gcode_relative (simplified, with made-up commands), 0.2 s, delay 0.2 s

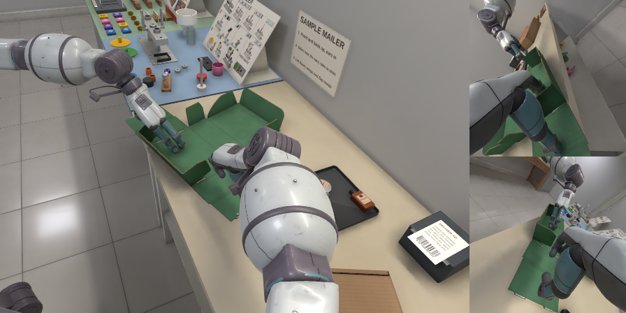R 706 -181 52, 16 6 -99, 6 100 7, 26, tips 24 26 133, 25 90 135, 8 54 93. L 704 129 18, 36 -2 -93, 0 100 -2, 119, tips 18 14 150, 30 -132 153, 5 -130 155. Base. Camera 285 -591 690, 53 51 -68, 73 -68 6

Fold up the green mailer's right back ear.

T1 G91 G1 X42.0 Y13.5 Z1.3 A2.7 B3.0 C-0.4 S26.2
T2 G91 G1 X0.0 Y0.0 Z0.0 A0.0 B0.0 C0.0 S110.0
